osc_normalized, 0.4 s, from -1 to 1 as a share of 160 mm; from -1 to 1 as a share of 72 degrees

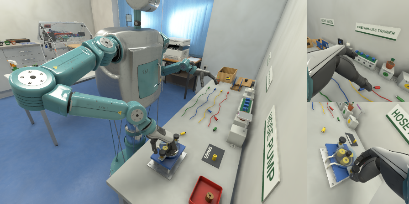R 390 -286 110, 0 -1 -100, 85 52 0, 33, tips 15 23 125, 24 71 126, 6 71 126. L 396 343 203, 66 -40 -63, -59 -80 -11, 96, tips 15 12 123, 21 -106 124, 4 -106 125. Base. Camera 572 -658 575, -46 74 -49, 83 55 4

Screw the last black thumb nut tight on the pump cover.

[0.011, -0.004, 0.004, -0.005, 0.001, 0.389, 0.29, 0.000, 0.000, 0.000, 0.000, 0.000, 0.000, 0.000, 0.000, 0.000, 0.000, 0.000, 0.000, 0.000, 0.000, 0.000, -1.00, 0.000, 0.000, 0.000, 0.000, 0.000, 0.000, 0.000, 0.000, 0.000, 0.000, 0.000, 0.000]
